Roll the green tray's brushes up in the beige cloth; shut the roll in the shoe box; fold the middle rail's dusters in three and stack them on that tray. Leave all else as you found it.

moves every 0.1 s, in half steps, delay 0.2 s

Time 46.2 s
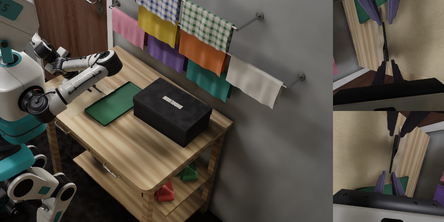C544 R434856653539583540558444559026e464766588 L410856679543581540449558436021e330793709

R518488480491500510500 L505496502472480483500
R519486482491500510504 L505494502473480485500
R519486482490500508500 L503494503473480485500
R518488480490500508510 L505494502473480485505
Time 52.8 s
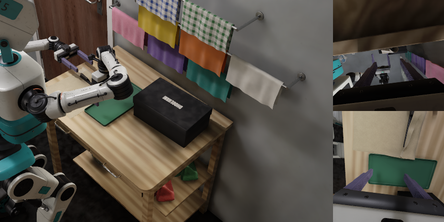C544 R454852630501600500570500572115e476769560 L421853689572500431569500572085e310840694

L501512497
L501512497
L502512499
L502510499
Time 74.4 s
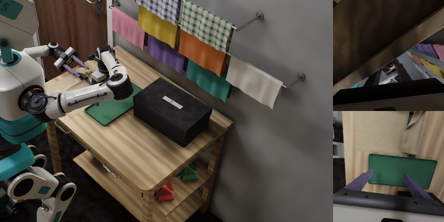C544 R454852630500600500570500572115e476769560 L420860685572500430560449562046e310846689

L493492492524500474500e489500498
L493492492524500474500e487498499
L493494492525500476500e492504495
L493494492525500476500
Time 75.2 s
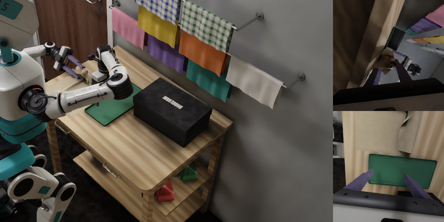C544 R454852630500600500570500572115e476769560 L416857682572500431534413535047e306848686

L491500493524500474500
L490498491524500474500
L492498490525502476500
L493500492525502476500
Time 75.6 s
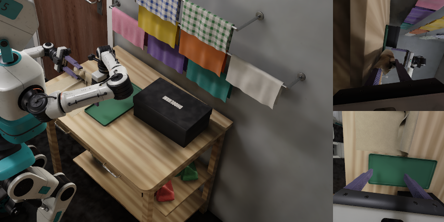C544 R454852630500600499570500572115e476769560 L415857680572500431517403518047e304850684

L493498492524500474500
L493500492524500474500
L493500492524500474500
L493498492524500474500e492502495
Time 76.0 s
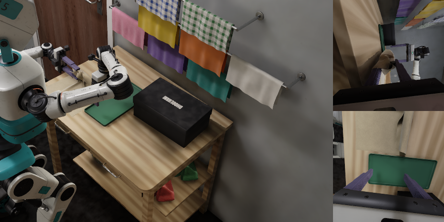C544 R454852630500600500570500572115e476769560 L413857678572500431499400499047e303851682

L492500490521500477500e490502495
L494500496514500486500e494502496
hold
hold
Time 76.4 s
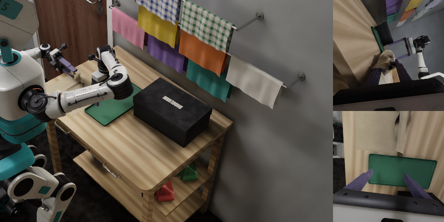C544 R454852630500600500570500572115e476769560 L411857676572500431483403482047e301852681

hold
hold
hold
hold
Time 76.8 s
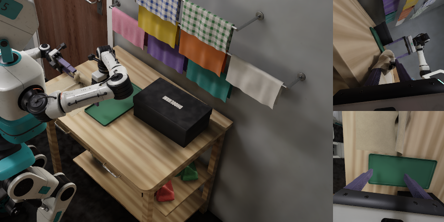C544 R454852630500600500570500572115e476769560 L411857676572500431482403481047e301852681

hold
hold
hold
hold
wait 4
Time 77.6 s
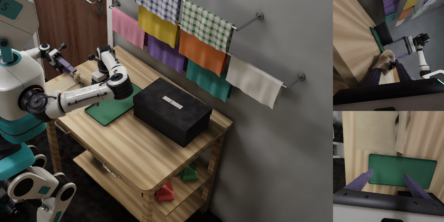C544 R454852630500600500570500572115e476769560 L411857676572501431482403481047e301852681

hold
hold
hold
hold
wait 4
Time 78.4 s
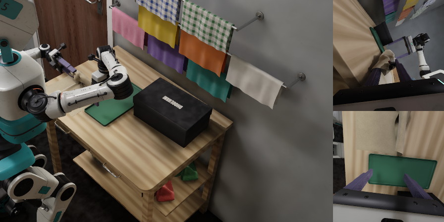C544 R454852630500600500570500572115e476769560 L411857676572500431482403481047e301852681

hold
hold
hold
hold
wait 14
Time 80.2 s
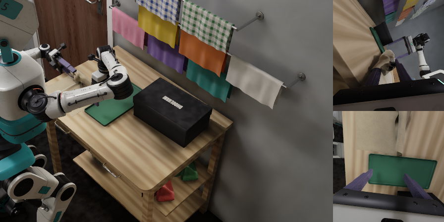C544 R454852630500600500570500572115e476769560 L411857676572501431483403481047e301852681

L500498500499502496500
hold
hold
hold
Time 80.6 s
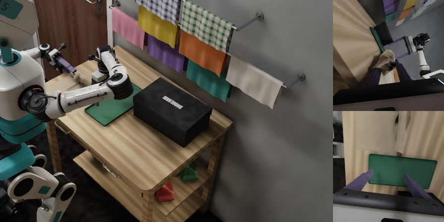C544 R454852630501600500570500572115e476769560 L411856676572500430481403482047e301852681

hold
hold
hold
hold
hold
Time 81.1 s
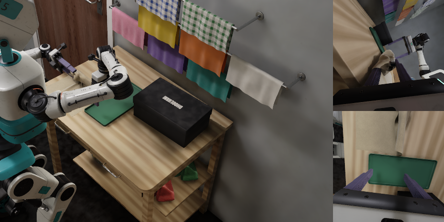C544 R454852630500600500570500572115e476769560 L411856676572500430481403482047e301852681

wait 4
L500500500502500499500
L499500498506500493500
L496498495515500484500
L493498492521500477500
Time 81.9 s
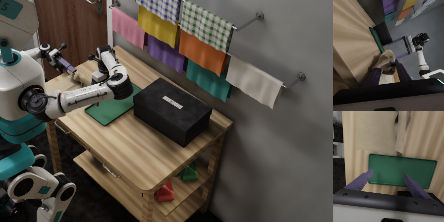C544 R454852630500600500570500572115e476769560 L411856676572500430481404481047e301852681

L492500490525500476500
L493502492525500476500
L493504492524500474500
L493504492524502474500
